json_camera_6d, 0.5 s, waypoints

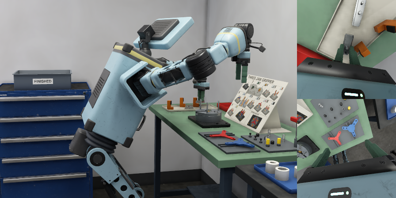R 413 -91 1638, 0 99 17, -3 17 -99, 110. L 364 2 2546, -2 99 16, -58 -14 80, 18. Base. Camera 487, 1 -99 -17
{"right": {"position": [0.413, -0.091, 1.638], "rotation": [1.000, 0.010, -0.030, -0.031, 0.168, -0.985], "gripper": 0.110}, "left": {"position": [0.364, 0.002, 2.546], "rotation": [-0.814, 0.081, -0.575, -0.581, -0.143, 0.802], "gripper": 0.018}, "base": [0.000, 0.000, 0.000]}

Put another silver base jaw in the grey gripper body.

{"right": {"position": [0.413, -0.091, 1.638], "rotation": [1.000, 0.009, -0.030, -0.031, 0.168, -0.985], "gripper": 0.110}, "left": {"position": [0.368, -0.099, 2.489], "rotation": [-0.766, 0.095, -0.635, -0.642, -0.134, 0.755], "gripper": 0.009}, "base": [0.000, 0.000, 0.000]}
